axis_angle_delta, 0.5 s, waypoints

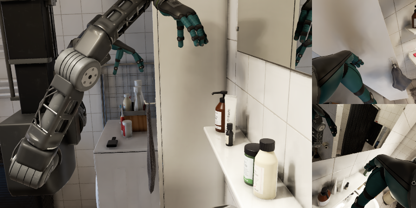R 528 -156 1460, 24 0 -97, 48 -87 12, 96, tips 15 -12 123, 21 106 124, 4 106 125, -13 107 122. L 302 243 1324, 3 -2 -100, -96 -26 -3, 96, tips 15 12 123, 21 -106 124, 4 -106 125, -13 -107 122. Base. Camera 417 -1122 1523, 0 97 -25, 100 -1 -4

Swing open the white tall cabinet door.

right position: 0.0 0.0 0.0; rotation: 0.72 0.69 0.08 0.7
left position: 0.0 0.0 0.0
base: 0.0 -5.1 2.2
